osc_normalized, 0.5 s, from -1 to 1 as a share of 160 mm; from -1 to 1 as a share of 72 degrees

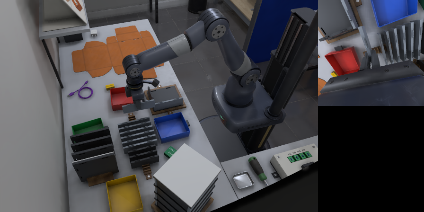R 590 42 102, -3 2 -100, 0 100 2, 7. Base. Camera 686 800 969, -16 -64 -76, -97 25 -1

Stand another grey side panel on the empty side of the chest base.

[-0.488, -0.519, 0.103, 0.002, 0.013, -0.018, 1.00, 0.000, 0.000, 0.000]
